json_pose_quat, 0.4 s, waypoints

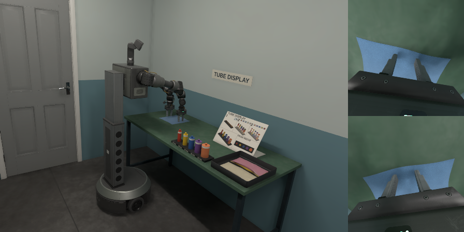R 613 -120 825, 0 0 -100, -100 2 0, 46. L 618 89 825, 0 0 -100, 100 -2 0, 46. Base. Camera -1064 -1945 1636, 62 72 -30, 77 -64 7
{"right": {"position": [0.613, -0.120, 0.825], "rotation": [0.001, -0.701, 0.713, -0.001], "gripper": 0.046}, "left": {"position": [0.618, 0.089, 0.825], "rotation": [0.000, 0.713, 0.701, -0.001], "gripper": 0.046}, "base": [0.000, 0.000, 0.000]}

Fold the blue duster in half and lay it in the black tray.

{"right": {"position": [0.613, -0.120, 0.811]}, "left": {"position": [0.618, 0.089, 0.811], "rotation": [0.000, 0.716, 0.698, -0.001]}}
